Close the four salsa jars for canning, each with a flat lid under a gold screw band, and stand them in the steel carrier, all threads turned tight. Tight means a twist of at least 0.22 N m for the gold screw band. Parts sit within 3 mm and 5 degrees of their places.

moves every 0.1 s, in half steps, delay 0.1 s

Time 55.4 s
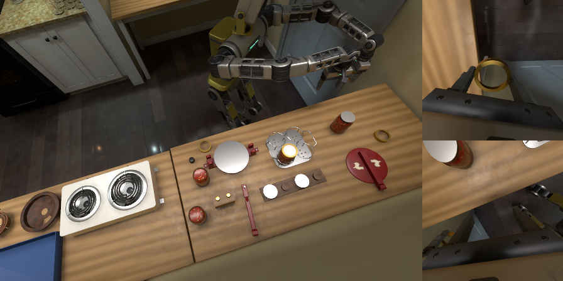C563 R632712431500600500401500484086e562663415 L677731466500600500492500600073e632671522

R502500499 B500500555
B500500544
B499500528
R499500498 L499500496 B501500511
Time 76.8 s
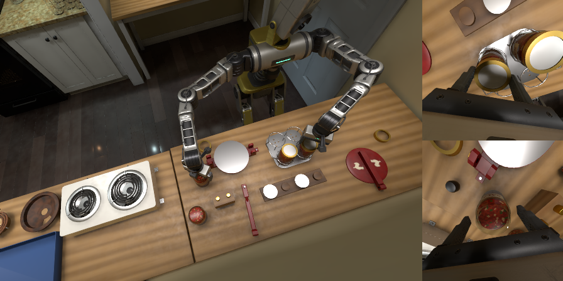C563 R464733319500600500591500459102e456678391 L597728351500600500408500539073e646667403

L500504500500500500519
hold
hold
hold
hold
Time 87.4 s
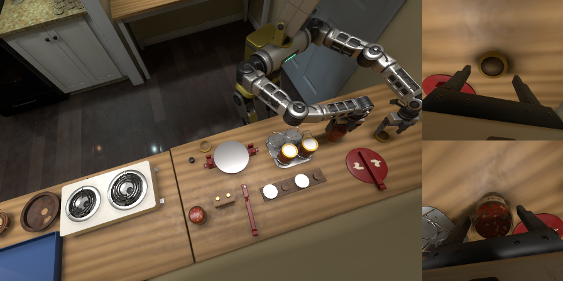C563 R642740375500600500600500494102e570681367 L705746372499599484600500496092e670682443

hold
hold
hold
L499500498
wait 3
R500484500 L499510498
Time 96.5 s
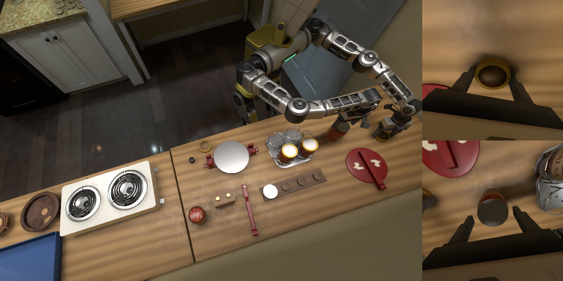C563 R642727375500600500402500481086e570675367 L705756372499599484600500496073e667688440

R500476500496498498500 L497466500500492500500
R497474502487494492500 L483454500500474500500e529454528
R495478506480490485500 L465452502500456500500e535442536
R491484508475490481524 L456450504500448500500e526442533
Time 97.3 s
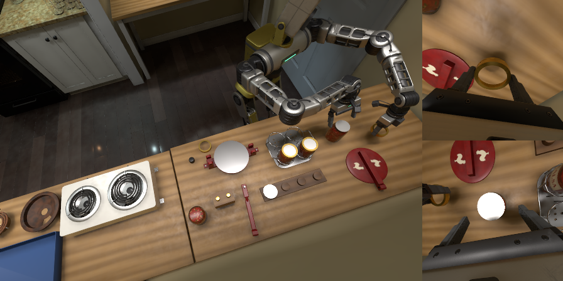C563 R638723379527589465408513463110e562669361 L687736373511599488576500565073e674667449

R485518520450484474500 L427458504500406503500
R485518520447484476500 L427456504500404503500
R485518520445486477500 L427458504501400502500
R485520520444488476500 L426458505500400500500e461460471
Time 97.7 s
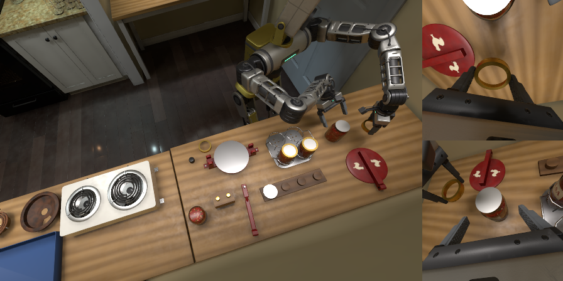C563 R635726383546566441415513448110e564669363 L673728374515599496522500598073e670659447

R489522515445490477500 L422456503500402500500e456460472
R495526506449492482500 L419454503500402500500e456466475
R503526498458494485500 L416456505500404500500e457468476
R509518492473496489500 L411458506500410500500e457468481
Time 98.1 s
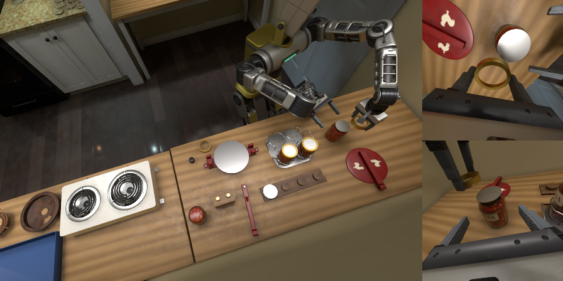C563 R633733386560527425421502438110e578675374 L653717375513599509442500581073e658649439

R508508490487500495500 L426472503498428501500e465478485
R504504495494500499500 L457498501498454501500
L481512501501476502500
hold
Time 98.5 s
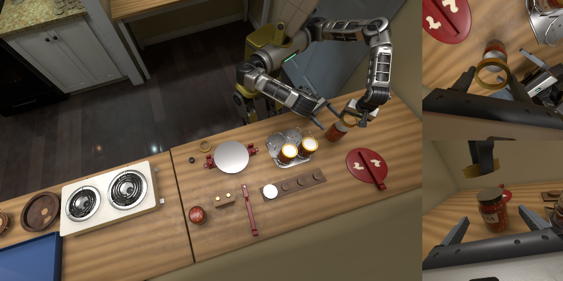C563 R635734385561521423422500438110e579677375 L642715375508599513415500553073e653646437

hold
hold
hold
hold
R508506490
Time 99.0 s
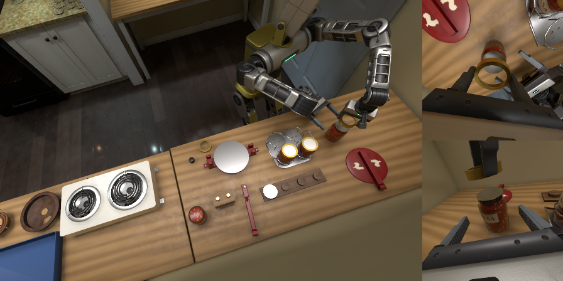C563 R635734384561521423422500438110e579677375 L642715375508599513415500553073e653647437

R516514477
R526524465
R535526456
R534520457e485520486
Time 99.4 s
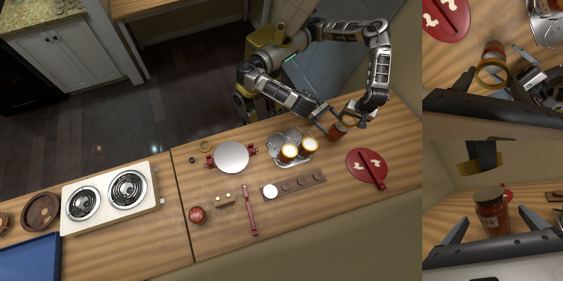C563 R639738379561521423422500438110e578678374 L642715375508599513415500553073e653647437

R527512462e485520486
R519508475
R511504488 L500502500
L500506500
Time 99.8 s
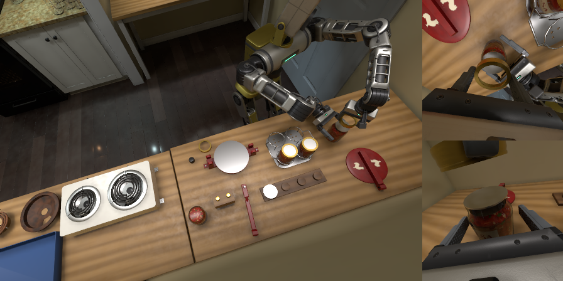C563 R645740371561521423422500438110e576681372 L642715375508599513415500553073e653647437

R502500499500500500460 L500516500
R502500499500500500460 L500528500
R500500500500500500460 L500538500
R500500500500500500483 L500542500
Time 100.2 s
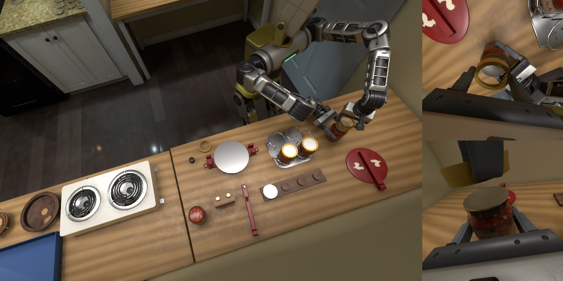C563 R645740371561521423422500438078e576681372 L642720375508599513415500553073e654648436

L500536500
L500524500
L500514500
hold
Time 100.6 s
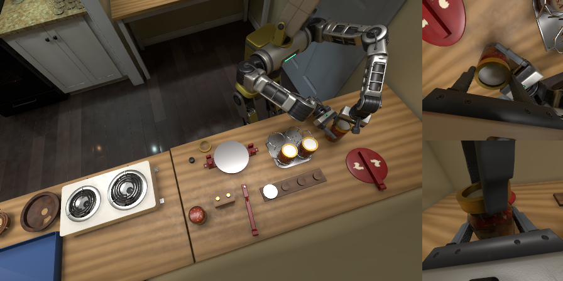C563 R645740371561521423422500438078e576681372 L642727375508599513415500553073e655652435

hold
hold
L500504500
L500508500500504500500
L500508500500522500500
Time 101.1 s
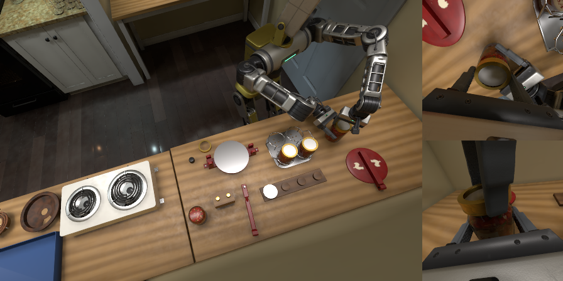C563 R645740371561521423422500438078e576681372 L642728375508599513415500553074e655653435

L502506499500544500500e501498502
L502506499500572500500
L502506499500592500500
L502506499500602500500e516498513
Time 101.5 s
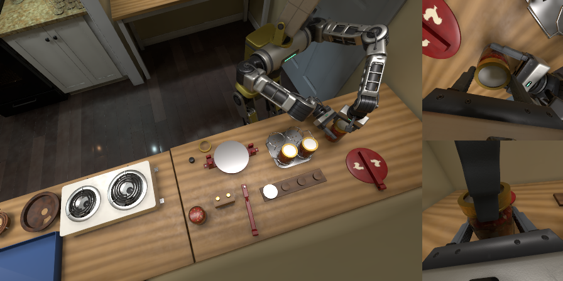C563 R645740371561521423422500438078e576681372 L642728375513599509444500583073e657652436

L502506496500604500500
L502506496500604500500
L502506496500604500500e526506521
L502506496500604500500
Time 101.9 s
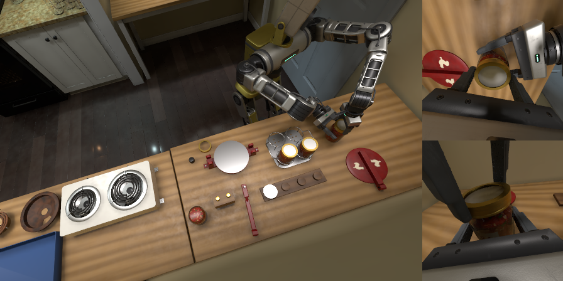C563 R645740371561521423422500438078e576681372 L642728375515599497519500598073e661652440

L501506494500604500500
L501506494500604500500e526516521
L499506496500602500500
L499506496500602500500
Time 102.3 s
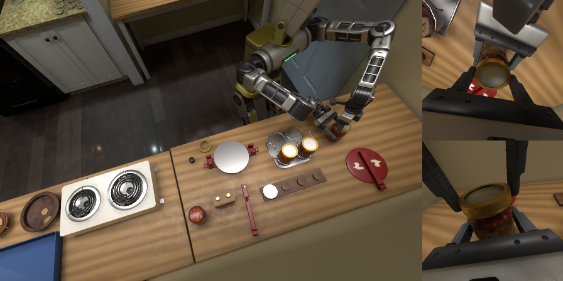C563 R645740371561521423422500438078e576681372 L642728375510599488577500564073e666654444

L499506496498604501500e521522517
L499506496498604501500
L497506495499604498500
L498506497500604500500e508526501
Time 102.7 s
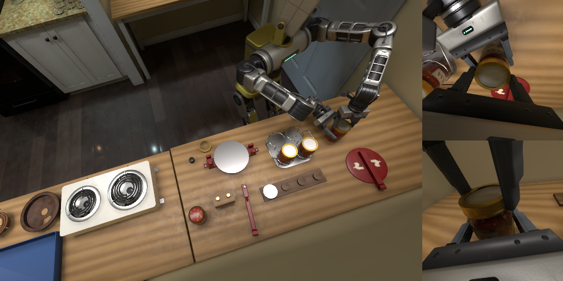C563 R645740371561521423422500438078e576681372 L642728375497599485598500482073e672661448

L498506497498604501500
L498506497498604501500
L498506497498604501500e495524486
L496506498498604501500
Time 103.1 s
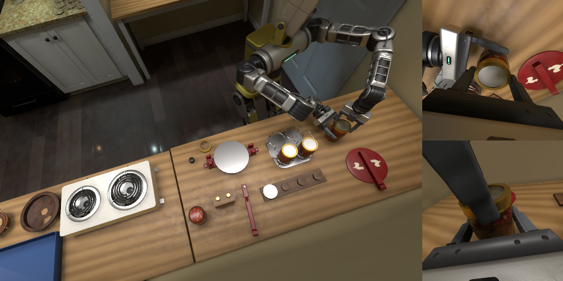C563 R645740371561521423422500438078e576681372 L642728375488599490564500423073e672665447

L496506498500604500500
L496508498500604500500e482516478
L497508500498604501500e481510477
L497508500498604501500e480510475
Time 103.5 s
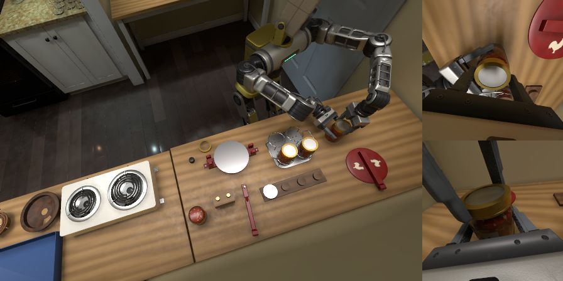C563 R645740371561521423422500438078e576681372 L642728375485599503481500402073e669669442

L497506500500604500500e478510476
L497508500500604500500
L497508500500604500500
L500508500500604500500e484500487
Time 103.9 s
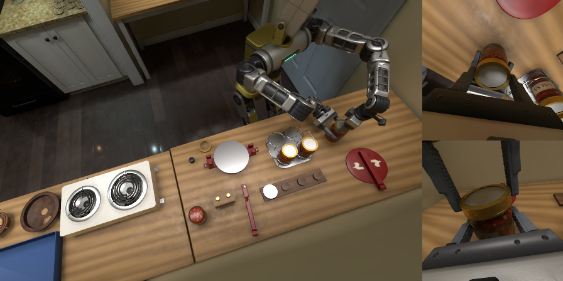C563 R645740371561521423422500438078e576681372 L642729375490599512423500436073e665670438

L500508500500600500500e485498486
L500508500500582500500e492502491
L500506500500558500500e496498498
L500506500500532500500
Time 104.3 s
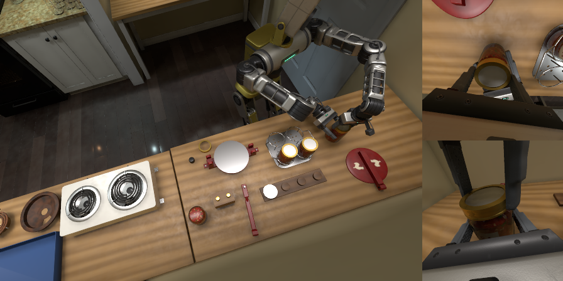C563 R645740371561521423422500438078e576681372 L642729375500599516400500502073e662670435

hold
hold
L500506500500502500515
hold
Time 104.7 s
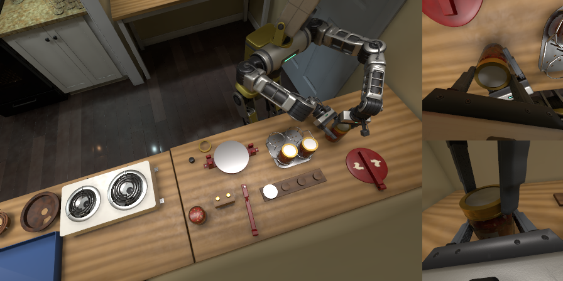C563 R645740371561521423422500438078e576681372 L642729375503599515401500516075e662670435

hold
hold
L500500500500494500500
L500500500500468500500
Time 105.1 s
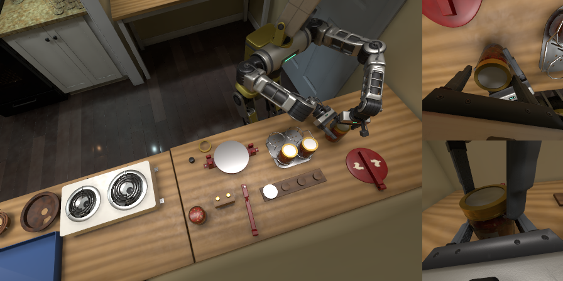C563 R645740371561521423422500438078e576681372 L642730375503599516401500517088e662670435

L498500501500442500500
L498500501500430500500
L499500498500428500500
L499500498500428500500e510496510
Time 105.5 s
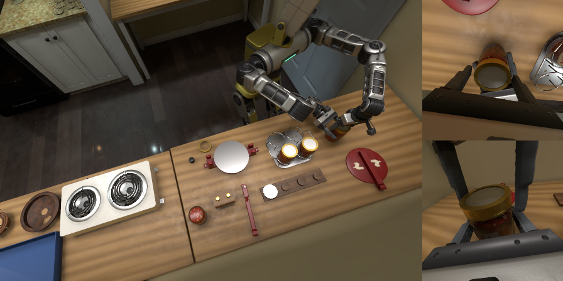C563 R645740371561521423422500438078e576681372 L642730375496599515404500472088e663671436

L500500500500434500500
L500500500500460500500
L497500500500486500472
hold
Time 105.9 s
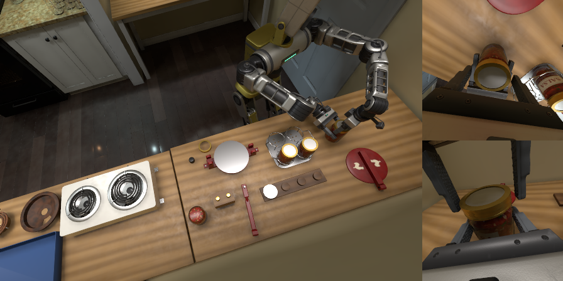C563 R645740371561521423422500438078e576681372 L641730375490599512422500438088e665671438

hold
hold
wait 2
L500500500498516501500
L500500500498532501500
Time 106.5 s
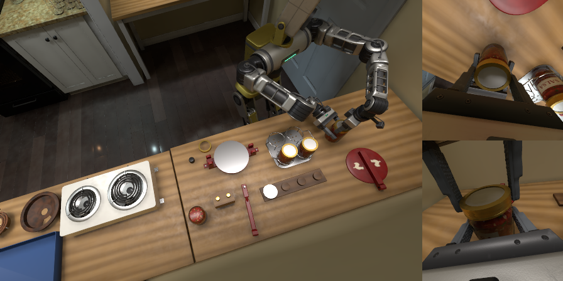C563 R645740371561521423422500438078e576681372 L642730375491599513422500437073e665671438

L500500500500550500500
L500500500500568500500e489496491
L500500500498576501500
L500500500498574501500
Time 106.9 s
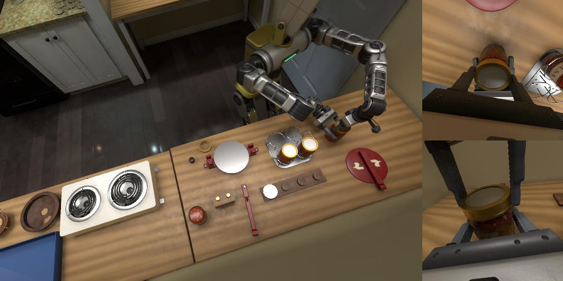C563 R645740371561521423422500438078e576681372 L642730375497599515403501477073e663671436

L500500500500560500500
L500500500500544500500
L500500500500524500500
hold
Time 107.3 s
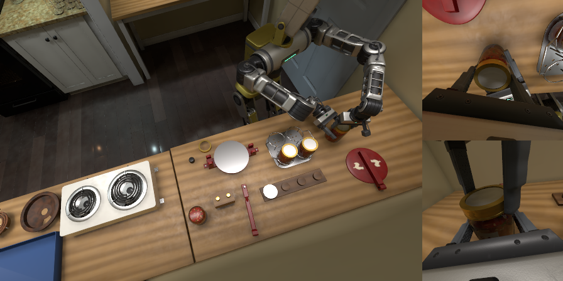C563 R645740371560520423421500439078e576681372 L642730375502599515401500514073e662671435

hold
R500500500500498500532
hold
R500500500
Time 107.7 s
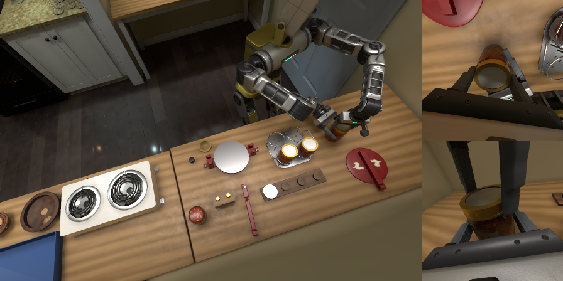C563 R645740371560520423421500439108e576681372 L642730375503599515401500516073e662671435

hold
hold
hold
R489498512
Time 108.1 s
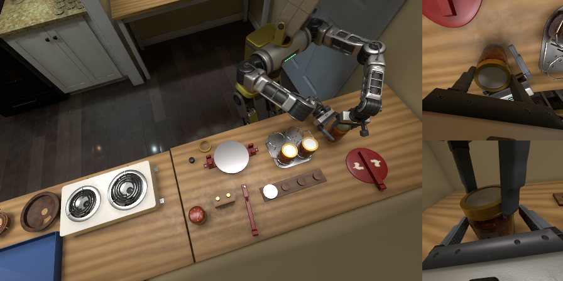C563 R645740371560520423421500438110e576681372 L642730375503599515401500516073e662671435

R478492528
R461486552
R445478568503500500500
R437460556508500504500
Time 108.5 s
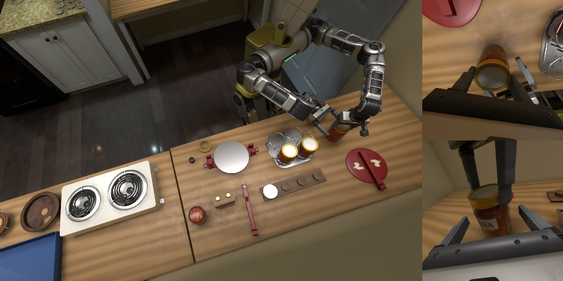C563 R636737382561522424422500438110e577681373 L642730375503599515401500516073e662671435

R435440529513502508500
R439428489520502511500
R442426452524502513476e406416439 L501498502
R436442430526502513500e372420435 L501490502
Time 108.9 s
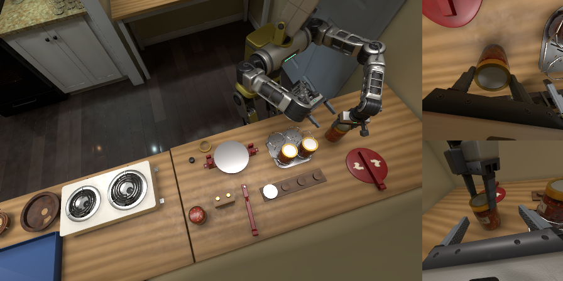C563 R624724382558534426421502438110e570673367 L642730375503599515401500516073e662671435

R428462418527504515500 L498478501
R423478414529504517500 L490456500500498500500e493474497
R421488414530504515500 L477440499500496500500e488462496
R418496413531504517500 L453434499500494500500
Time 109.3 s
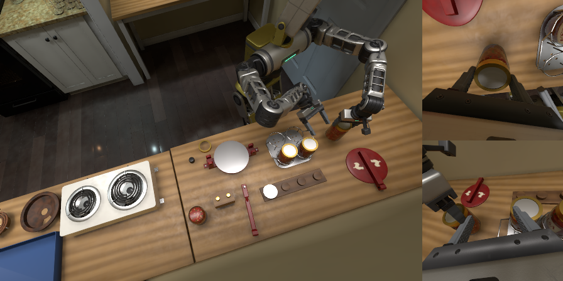C563 R606717362550559436419506442086e527657353 L640722375502599515401500515073e661667435

R418500413533506519500 L428440501500492500500
R418502413533506519500 L415448503500490500500
R419504415533506519500 L413454505500488500500
R417506416532506522500 L412456503500488500500
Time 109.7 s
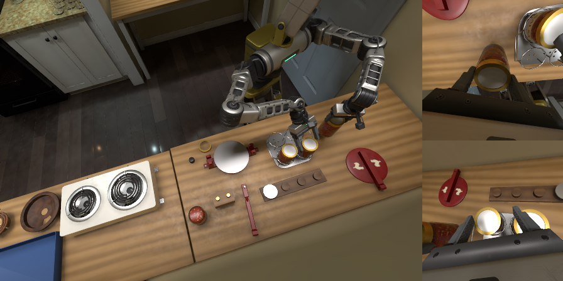C563 R588717342538579452416509447086e497659358 L622711376501599516400500507073e654661431

R417508416532506522500 L412458503500488500500e455474480
R417512416531506520500 L411462501498488501500e450470481
R417514416529506521500 L411468501498488501500
R417516416529506521500 L409480502500488500500
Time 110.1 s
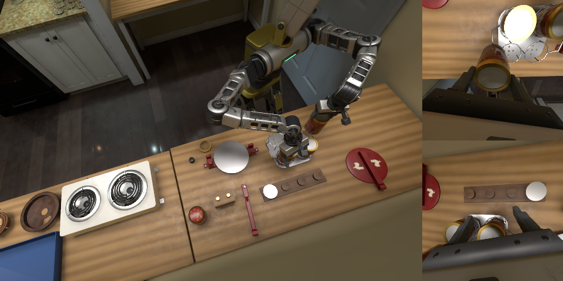C563 R570719323523593472412507453086e489662361 L602704376499599515400500498073e644656427

R420522420526506521500e514500492 L416498502500490500500
R425538423524504520500e527500486 L445528502500492500500
R431554429523504518500 L480548502500494500500
R447574444519506516500 L498544501
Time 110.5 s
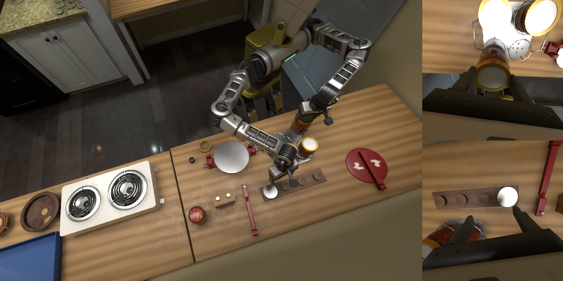C563 R553728306508599491409503458086e495664358 L589709376499599515400500491073e637658423

R462582463515504514500 L500526500500498500500
R477566482511502509500 L498508501
R492544496506502505500
R500520500
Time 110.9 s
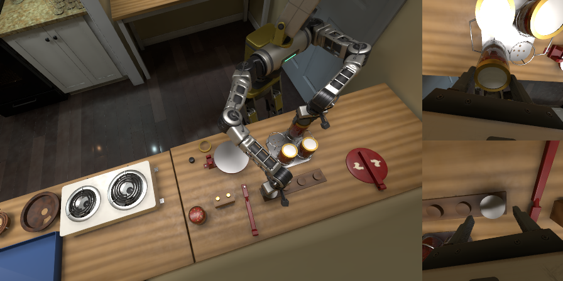C563 R548742301500600501408501460086e502669354 L589713376499599515401500490073e638661423

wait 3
R500500500
hold
hold
R500506500 L500506500
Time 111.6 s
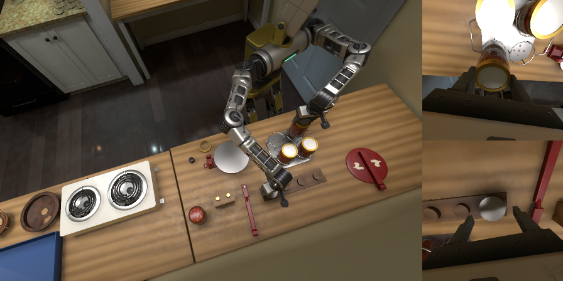C563 R548743301500600500408500460086e502670354 L589713376499599515400500490073e638661423

R500516500 L500518500
R502526499 L500534500e500512497
R501532502 L501548502e502520496
R501526502 L501550502e501524494
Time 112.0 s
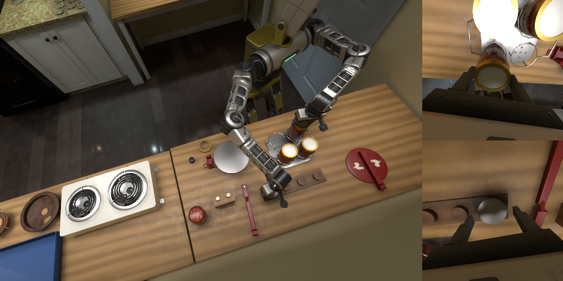C563 R548748301500600500408500460086e503672354 L590721376499599515400500490073e638664422

R500514500 L500544500e498522494
R500504500 L498528501
L498514501
R500500500500500500476
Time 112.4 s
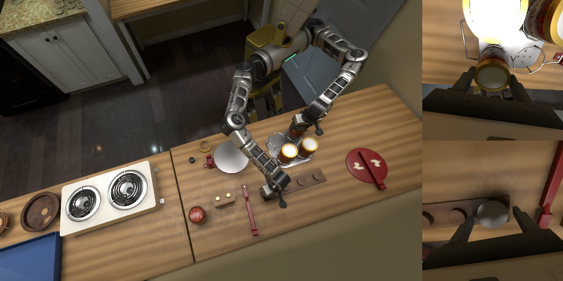C563 R548750301500600500408500460086e504673353 L589729376498599515400500490073e638668422

hold
R500500500
hold
hold
R500500500500500500495
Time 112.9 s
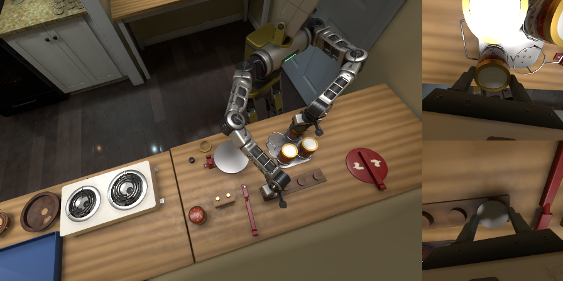C563 R548750301500600500408500460066e504673353 L589729376499599515400500490073e638668422

hold
hold
L500506500500500500520
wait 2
L500500500
hold
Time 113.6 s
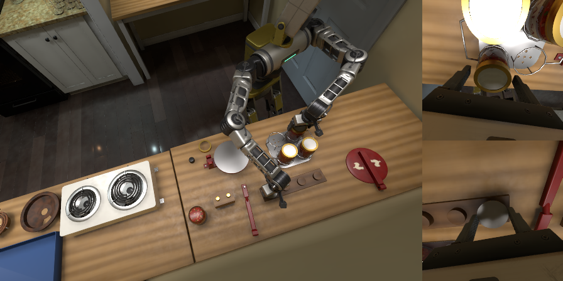C563 R548750301500600500408500460066e504673353 L590729376499599515400500490093e638668422

hold
R500488500 L500486500
R500472500 L500468500
R500446500 L500444497487500499500
R500424500 L499430496477500499500e519450516
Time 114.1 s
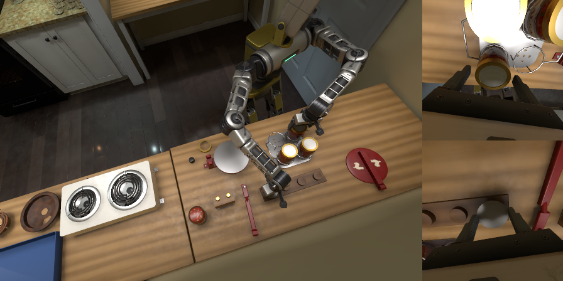C563 R548746301500600500408500460066e503671354 L590725376499599514400500490093e640665423

R501406502 L501442494479500498500e514454517
R501400502 L500462497487500499500
R500406500 L500482497494500499500
R499416498 L499494498
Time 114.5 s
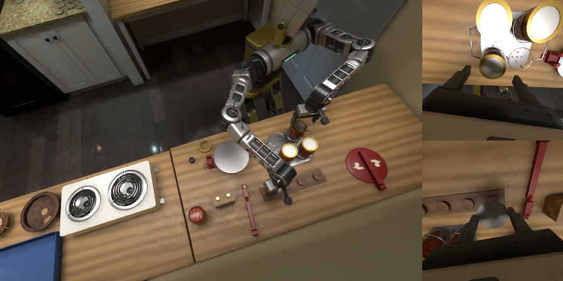C563 R548728301500600500408500460066e501665355 L590714375500600501400500490093e642658425

R500440500
R500466500
R500486500
R500496500
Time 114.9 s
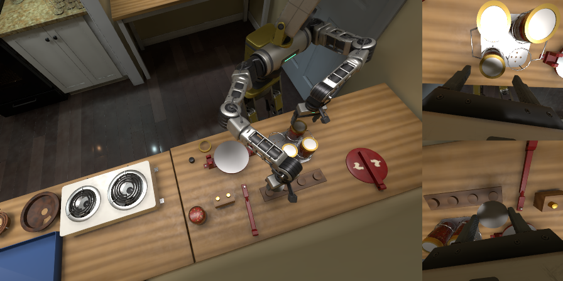C563 R548714301500600500408500460066e501661356 L590713375500600500400500490093e642658425

hold
hold
R500500500 B500500502
B500500508
B500500517
